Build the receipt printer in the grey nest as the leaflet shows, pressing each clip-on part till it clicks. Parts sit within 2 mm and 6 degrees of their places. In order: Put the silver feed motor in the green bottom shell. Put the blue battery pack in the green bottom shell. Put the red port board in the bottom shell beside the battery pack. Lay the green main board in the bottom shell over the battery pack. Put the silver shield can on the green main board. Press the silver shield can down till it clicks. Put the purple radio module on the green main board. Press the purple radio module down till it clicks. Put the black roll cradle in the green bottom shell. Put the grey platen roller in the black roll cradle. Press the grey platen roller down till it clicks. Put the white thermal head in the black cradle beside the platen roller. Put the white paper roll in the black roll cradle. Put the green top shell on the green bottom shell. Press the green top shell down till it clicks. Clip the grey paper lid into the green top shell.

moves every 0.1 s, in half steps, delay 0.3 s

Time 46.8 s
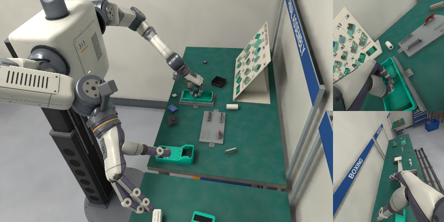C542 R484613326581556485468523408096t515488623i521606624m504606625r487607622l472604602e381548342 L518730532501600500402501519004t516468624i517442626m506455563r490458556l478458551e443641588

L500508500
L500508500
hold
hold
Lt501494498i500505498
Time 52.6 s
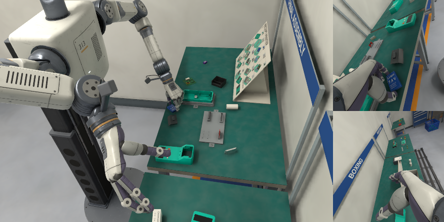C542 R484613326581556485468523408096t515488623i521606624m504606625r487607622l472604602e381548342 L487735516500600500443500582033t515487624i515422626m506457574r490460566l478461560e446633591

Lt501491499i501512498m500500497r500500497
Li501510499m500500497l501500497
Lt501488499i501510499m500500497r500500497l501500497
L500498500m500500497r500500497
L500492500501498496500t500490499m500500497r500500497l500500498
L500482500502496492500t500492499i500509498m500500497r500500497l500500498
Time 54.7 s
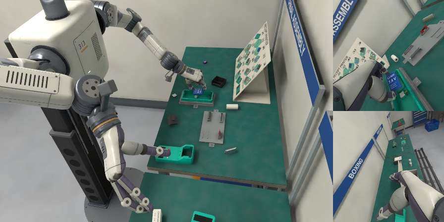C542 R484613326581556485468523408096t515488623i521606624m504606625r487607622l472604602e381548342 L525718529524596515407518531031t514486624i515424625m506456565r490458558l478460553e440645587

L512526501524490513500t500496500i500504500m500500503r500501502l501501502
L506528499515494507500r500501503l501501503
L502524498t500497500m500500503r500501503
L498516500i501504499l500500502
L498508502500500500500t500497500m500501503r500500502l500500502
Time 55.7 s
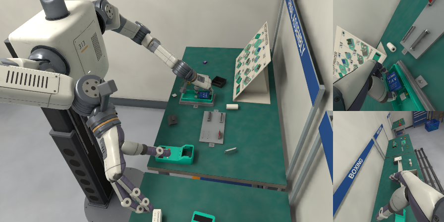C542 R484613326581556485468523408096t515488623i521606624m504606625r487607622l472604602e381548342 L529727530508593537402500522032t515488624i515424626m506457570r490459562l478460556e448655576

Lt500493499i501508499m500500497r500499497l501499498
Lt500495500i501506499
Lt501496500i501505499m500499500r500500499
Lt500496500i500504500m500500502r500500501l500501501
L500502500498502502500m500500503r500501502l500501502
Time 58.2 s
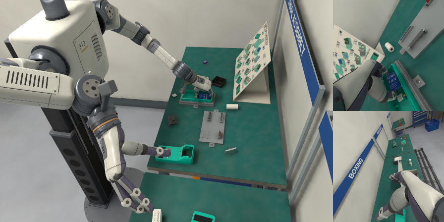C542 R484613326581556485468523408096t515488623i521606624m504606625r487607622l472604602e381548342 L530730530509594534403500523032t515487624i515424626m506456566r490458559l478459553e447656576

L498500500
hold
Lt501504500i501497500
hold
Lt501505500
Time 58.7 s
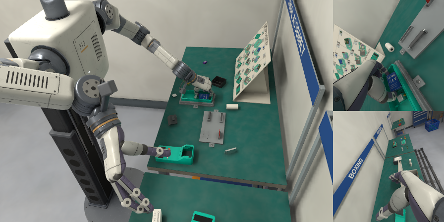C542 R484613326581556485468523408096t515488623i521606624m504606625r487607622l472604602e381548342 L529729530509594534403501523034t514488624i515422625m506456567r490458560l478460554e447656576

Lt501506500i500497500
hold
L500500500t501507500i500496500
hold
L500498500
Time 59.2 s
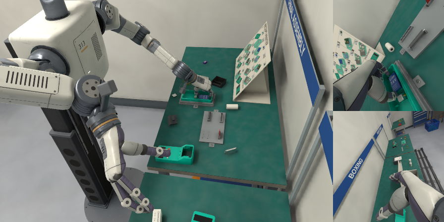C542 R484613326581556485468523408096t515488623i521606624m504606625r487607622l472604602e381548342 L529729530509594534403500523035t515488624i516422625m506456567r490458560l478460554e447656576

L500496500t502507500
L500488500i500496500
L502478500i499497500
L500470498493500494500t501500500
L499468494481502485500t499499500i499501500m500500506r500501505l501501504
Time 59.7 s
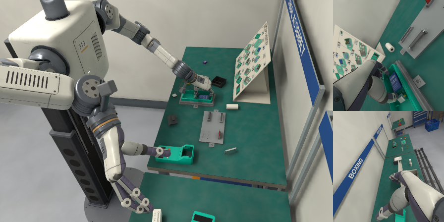C542 R484613326581556485468523408096t515488623i521606624m504606625r487607622l472604602e381548342 L529728530508594534403500523042t516494624i516419625m506456567r490458560l478460554e447655577

L499468485474504480500t499487500i500512500m500500508r500502506l501501505
L500472473470506477500
L504472454468504477500t499489500i500512500
L509474432468504479500t500491500i500511500
L511478412473502484500t500491500i500505500
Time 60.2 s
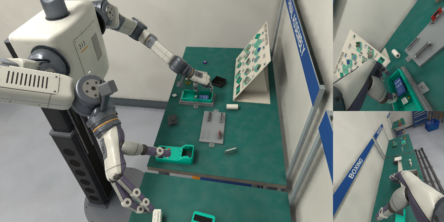C542 R484613326581556485468523408096t515488623i521606624m504606625r487607622l472604602e381548342 L530721527519596520404514524034t515489625i515424626m506456573r490460565l479461558e444652581

L514482401480500489500t500490500i500505500e505554448
L516488393485500495500t500500499i500503499e520556437
L518492389488500497500t500497499i501508498m500500498r500499499l500500499e527554426
L519498387490500500500t500496500i500501500m499500500r500499500l500500501e529552416
L516502389491500502500t500496501e532546413
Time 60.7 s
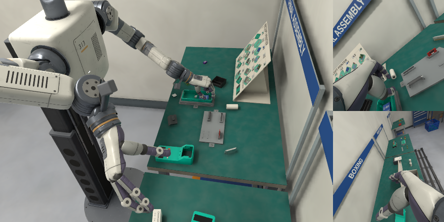C542 R484613326581556485468523408096t515488623i521606624m504606625r487607622l472604602e381548342 L533714505534594497408534520014t515474625i515435626m507456575r490460566l479461559e440660575

L516508391496498509500t500497501m500500501l500500501e541538409
L518512391502498517500t500498499i500502499e555528402
L519518404507498526500t500498500i500499500
L516524428511498533500
L512526454510498529500
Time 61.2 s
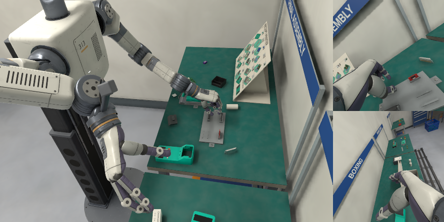C542 R484613326581556485467523408096t515488623i521606624m504606625r487607622l472604602e381548342 L538715475530595491407531517010t515471625i515437625m506456574r490459566l478461560e448673553

L505524477508500520500
L501518494504500511500
L500508498
hold
L500500500
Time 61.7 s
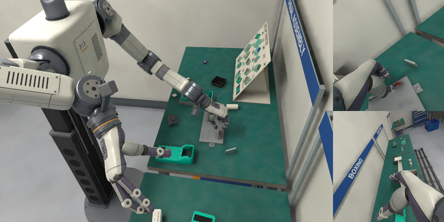C542 R484613326581556485467523408096t515488623i521606624m504606625r487607622l472604602e381548343 L540722460508600499402508518008t515470625i516437625m506456574r490459566l478461560e461674533

hold
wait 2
L500504502
L500510500
L500516500
L500520500500498498500
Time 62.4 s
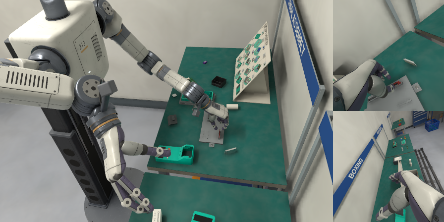C542 R484613326581556485468523408096t515488623i521606624m504606625r487607622l472604602e381548343 L540722460507600498402507517008t515470625i516437625m506456574r490459566l478461560e462674532

L500524500
L498524500t500494500i500504500
L498518500
L500512500t500494500i500505500
Lt500494499i501505500
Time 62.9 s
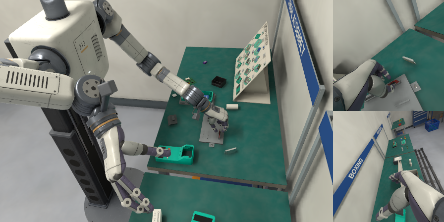C542 R484613326581556485468523408096t515488623i521606624m504606625r487607622l472604602e381548343 L540728460508600499402508516007t515469625i516437625m506456574r490459566l478461560e460675531

L500502500t500495500i501505500
Lt500495500i501505500
Lt500498499i500503499
Lt501494497i501507497m500500498r500500498l501500498
Lt501492496i501509496m500500497r500500497
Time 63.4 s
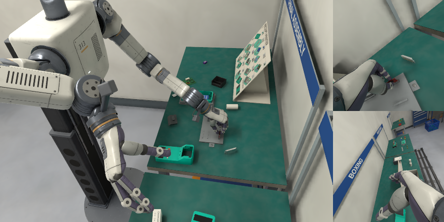C542 R484613326581556485468523408096t515488623i521606624m504606625r487607622l472604602e381548342 L540729460508600499402508516000t515462625i516443626m506456574r490459566l478461560e460676530

Li501508497m500500497l501500497
Lt500491497m500500497r500500497l501500497
Lm500500497r499500497
L500490500m500500497l500500498
L500478502t501491498m500500497r500500497l500500498
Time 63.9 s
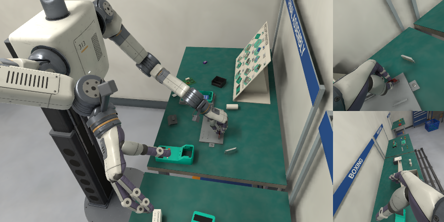C542 R484613326581556485468523408096t515488623i521606624m504606625r487607622l472604602e381548342 L540729460508600499402508516000t515461624i516445625m506456571r491459563l479461557e460676530

L498468508494500489500
L496462520489500477500m500500497r500499497l500499498
L492462543486500470500e461500565
L494462564488500471500
L494468585493500476500m500500497r500499498l500499498
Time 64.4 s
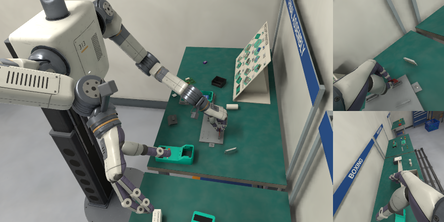C542 R484613326581556485468523408096t515488623i521606624m504606625r487607622l472604602e381548343 L540724461513599496402514516000t515461624i516444625m506456567r490460559l479461554e459676532

L494474599500500482500
L495482605505500489500
L497488606507498495500e479460584
L497492606508498500500
L497498606510500502500
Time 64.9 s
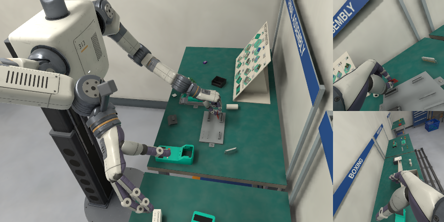C542 R484613326581556485468523408096t515488623i521606624m504606625r487607622l472604602e381548342 L539715485535593491408536515000t515461624i516444625m507456563r490458556l478459551e446672557

L499504606509500506500
L499510604508498510500
L501516598507498522500
L502522584503500531500
L505526559501500533500
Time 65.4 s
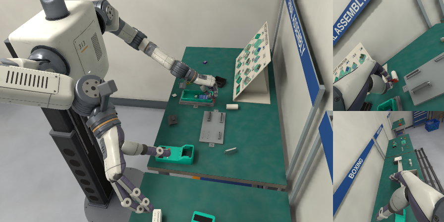C542 R484613326581556485468523408096t515488623i521606624m504606625r487607622l472604602e381548342 L538715510533594498407533517000t515461624i516444625m507456563r490458556l478459551e443661573

L504530538497500530500e536462512
L500528516498500518500
L501522504
L498514498
L500506500
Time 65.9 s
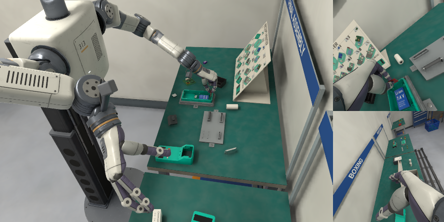C542 R484613326581556485468523408096t515488623i521606624m504606625r487607622l472604602e381548342 L538722528508600499402508517000t515461624i516444625m507456563r490458556l478459551e450647582

hold
hold
hold
hold
hold
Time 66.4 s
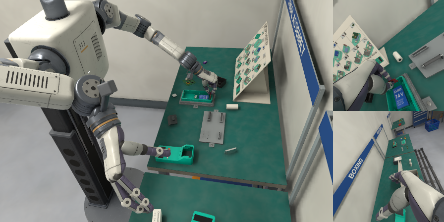C542 R484613326581556485468523408096t515488623i521606624m504606625r487607622l472604602e381548342 L538724528507600499402507517000t515461624i516444625m507456563r490458556l478459551e450648581

L498500498
L498502498498498502500
L498504498
L500508500500498502500
L500510500
L500508500
L500508500
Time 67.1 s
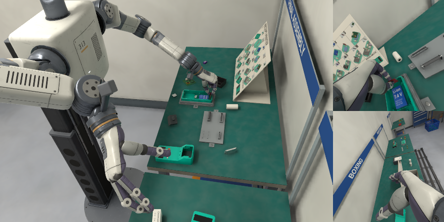C542 R484613326581556485468523408096t515488623i521606624m504606625r487607622l472604602e381548342 L537725527506600499401506516000t515461624i516444625m507456563r490458556l478459551e450649581

L500510500
L500508500t502491497m500499499r499499500l500499500
hold
hold
hold
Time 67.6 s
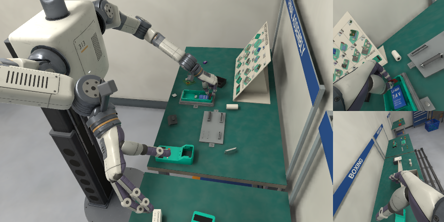C542 R484613326581556485468523408096t515488623i521606624m504606625r487607622l472604602e381548342 L538727527506600499401506516000t515461624i516444625m507455563r490458556l478459551e450650580

hold
hold
hold
Lt501496499i501504499
Lt500501500i500499500
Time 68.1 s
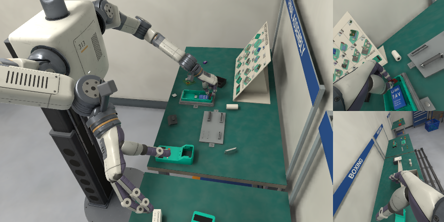C542 R484613326581556485468523408096t515488623i521606624m504606625r487607622l472604602e381548342 L538727527506600499401506516000t515460624i516444625m507455562r490457556l478458551e450650580

Lt500503500i500498500
Lt500504500i499496500
Lt500504500i499496500
hold
Lt500501500i499496500
hold
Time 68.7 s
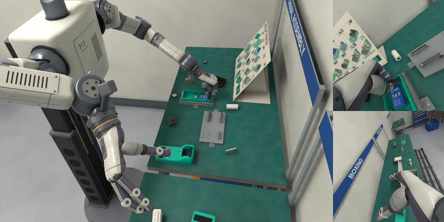C542 R484613326581556485468523408096t515488623i521606624m504606625r487607622l472604602e381548342 L537727527506600499401506516000t515464625i516442625m507455562r490457556l478458551e450650580

hold
hold
L500492500
L500482500500500498500t500502500i500502500m500500502r500501501l500501501
L494474507502496490500r500501504l500500503
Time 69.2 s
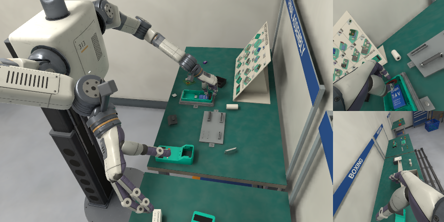C542 R484613326581556485468523408096t515488623i521606624m504606625r487607622l472604602e381548342 L537728527506600499401506516004t515466625i515438625m507455562r490457556l478458551e450650580

L486472515505492477500t500503500i500500501m500501507l500501504
L477474532507486469500t500512500i500489500m500503506r500501507l501502506
L467478546505482468500m500501507
L459482565504478474500m499499504r500501505l501500502
L451486583502474482500m499499504r500500502l501500502e430480528
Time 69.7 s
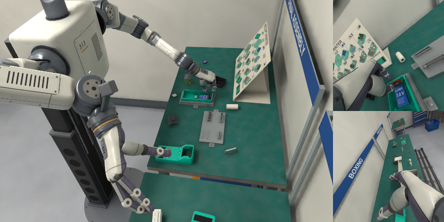C542 R484613326581556485468523408096t515488623i521606624m504606625r487607622l472604602e381548342 L536722530517598502402517512006t515468625i515438626m507456567r490458560l478459555e446649582

L449492593502472490500r500500502e440468530
L448498595501470496500e449464528
L449504593500470500500e458464523
L449510593501470504500
L455514584503472513500
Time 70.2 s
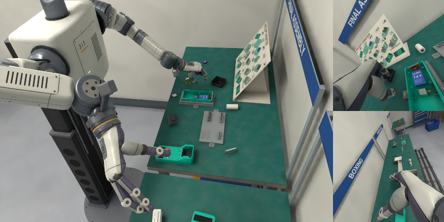C542 R484613326581556485468523408096t515488623i521606624m504606625r487607622l472604602e381548342 L523718553532594511407534488022t515479624i516427625m506456574r490459566l479460559e425645590

L464518572505472522500
L476520554510476527500
L485520540512482531500
L492520527511486533500
L494520517511488533500
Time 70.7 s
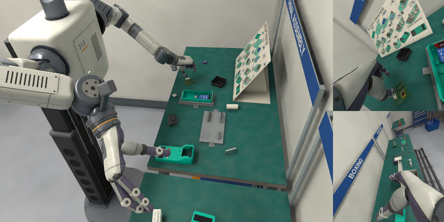C542 R484613326581556485468523408096t515488623i521606624m504606625r487607622l472604602e381548342 L512722574516596521409522466022t515479625i516427625m506456574r490459566l479460559e422637594

L496520509510490529500
L499518504508492520500
L500514502506496511500
L500508500
L500504500
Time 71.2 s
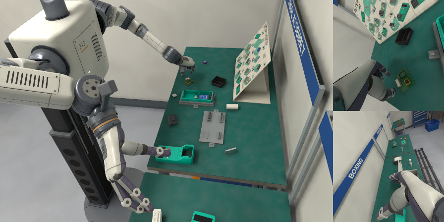C542 R484613326581556485468523408096t515488623i521606624m504606625r487607622l472604602e381548342 L509727578488595530410502457022t515479625i516427625m506456574r490459566l479460559e430641591

hold
hold
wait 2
L502504500
L502508500
L500514498500500502500
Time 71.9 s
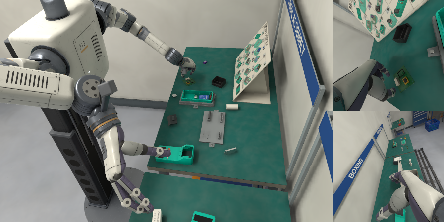C542 R484613326581556485468523408096t515488623i521606624m504606625r487607622l472604602e381548342 L509728578486594531410500457022t515479625i516427625m506456574r490459566l479460559e430643590

L500518498
L500522498
L500522500t500494500i500505500
L500516500i500509500
L500510500i500504500
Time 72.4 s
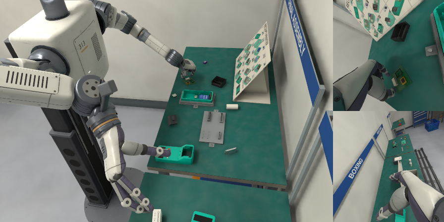C542 R484613326581556485468523408096t515488623i521606624m504606625r487607622l472604602e381548342 L509732578485594531410500457022t515479625i516427625m506456574r490459566l479460559e430646589

L502504500t500495500i500505500
Lt500497499i500503499r500500499
Lt500493498i500507498m500500498r500500497l500500498
Lt500496499i500505499m500500497
Lt500496499r500500497l500500497
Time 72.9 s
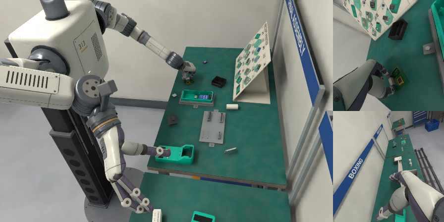C542 R484613326581556485468523408096t515488623i521606624m504606625r487607622l472604602e381548342 L509735578485594531410500457011t515472624i516435625m506456574r490459566l479460559e430648587

Lt500496499m500500497r500500497
Lt501494499i501505499m500500497l501499498
Lm500500497r500500497l501499498
Lm500500497l501499498
L498492500499502496500t500494499i500506499m500500497r500499498l500500498e500486508
L498484500496504491500r500499498l500500498
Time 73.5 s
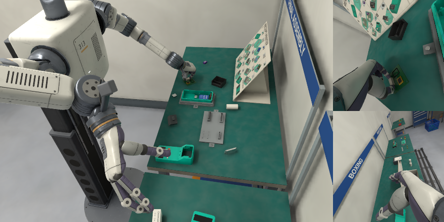C542 R484613326581556485468523408096t515488623i521606624m504606625r487607622l472604602e381548342 L509735578485594531410500457010t515471624i516436625m506456568r490460561l479460555e430648587

L498478500494508480500t500493498i501507498
L497478497492510472500i501508498m500499499r500499498l500499499
L498474491491514467500t500492498
L502472484490516469500r500499499
L508468473490520471500m500500499l500500499
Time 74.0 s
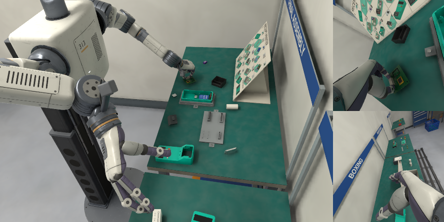C542 R484613326581556485468523408096t515488623i521606624m504606625r487607622l472604602e381548342 L510731578499596528408511461010t515471624i515436625m506456565r490459558l478459553e426642591

L515468460492524474500t501492498i501508498r500499499
L526466440494528480500m500500499e496498501
L534468420496532489500t501491498i501509497m500500499
L543474409501536496500r500500499
L546484406502536500500
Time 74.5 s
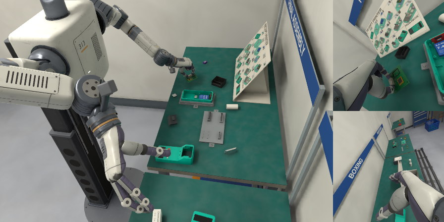C542 R484613326581556485468523408096t515488623i521606624m504606625r487607622l472604602e381548342 L514722568527595517407531478010t515471624i515436625m506455564r490457557l478459552e420638593

L545494408505534507500t501490498i501509498m500500499
L542504413509530514500
L536510430514524520500
L528514447517516524500
L521516462520510529500
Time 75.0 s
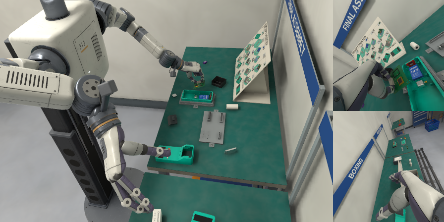C542 R484613326581556485467523408096t515488623i521606624m504606625r487607622l472604602e381548342 L525719544528595512404527509010t515470624i515436625m506455563r490457556l478459551e432643590

L515520470520508529500t501492498i502508498
L508520483514506521500t500493498i501508498m500500501
L504518493508504512500t501494498i501507498r500500501
L500512498m500500502l501500501
L498506500502500502500
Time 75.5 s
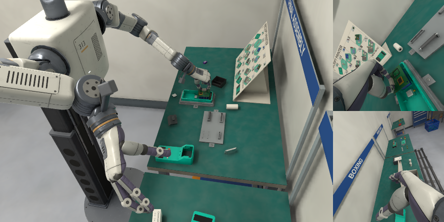C542 R484613326581556485467523408096t515488623i521606624m504606625r487607622l472604602e381548342 L530723534509597525402504521010t515470624i515436626m506455562r490457556l478459551e445648584

Lt501490498i502509498
Li502510498m500500499
Li501510497r499500499l500500499
hold
Lt501492498i501509497
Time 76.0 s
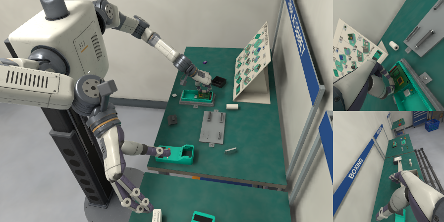C542 R484613326581556485468523408096t515488623i521606624m504606625r487607622l472604602e381548342 L530725534505596527402499522010t515470624i516436626m506455564r490457557l479459552e447650581

Lt500492498i501507498
Lt500491498i501508498
Lt500490497i501510497
Lt501490497
L502502500r500499499
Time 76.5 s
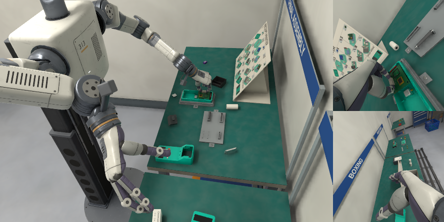C542 R484613326581556485468523408096t515488623i521606624m504606625r487607622l472604602e381548342 L530725534505596527402499522010t515471624i515436625m506455563r489458556l478459551e447649581

L502504500500498498500
L502506500
L500510500
L500510500
L498510500
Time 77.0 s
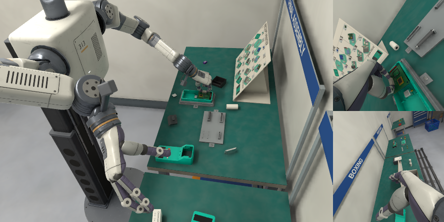C542 R484613326581556485468523408096t515488623i521606624m504606625r487607622l472604602e381548342 L530726534506596527402500521010t515471624i515436625m506455563r490457556l478459551e447650581

L500510498
L500510498
L500506500
hold
hold
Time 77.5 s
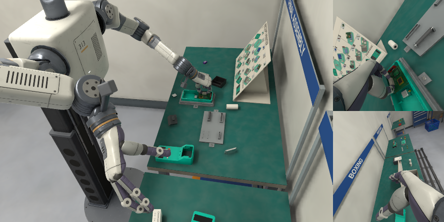C542 R484613326581556485468523408096t515488623i521606624m504606625r487607622l472604602e381548342 L530729534506596527402500521010t515471624i515436625m506455563r490457556l478459551e447651580

Lt501492498i501507498
Lt500497500i500502500
Lt500501500i500499500
Lt500503500i500497500
Lt500504500i500496500
Lt500504500
Li500497500
Lt501503500i500497500
hold
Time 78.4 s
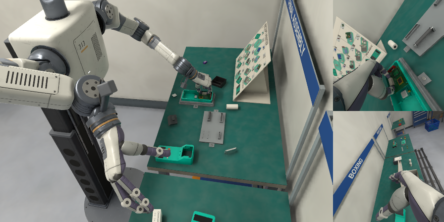C542 R484613326581556485468523408096t515488623i521606624m504606625r487607622l472604602e381548342 L530729534506596527402500521015t514474624i515433625m506455563r490457556l478459551e447652580

hold
L500500500i500498500
L500490500
L502478500e508482510
L502470500i500501500m500501503r500502502l500501502
L500470500m500500506r500503504l500501503
